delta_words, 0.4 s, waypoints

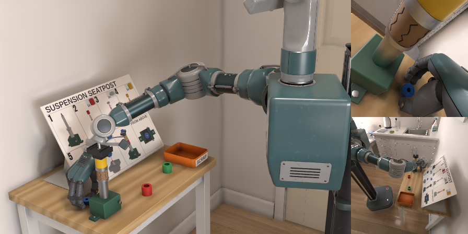R -284 695 1148, -1 100 1, -57 0 -82, 33, tips 15 24 124, 23 72 125, 6 72 124, -10 40 65, -22 39 59. Base. Camera 1469, -1 36 93, 100 3 0

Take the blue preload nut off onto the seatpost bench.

R right 2 up 42 ccw 1 open 4t500495501i500500501m500501501r500500501l501500500
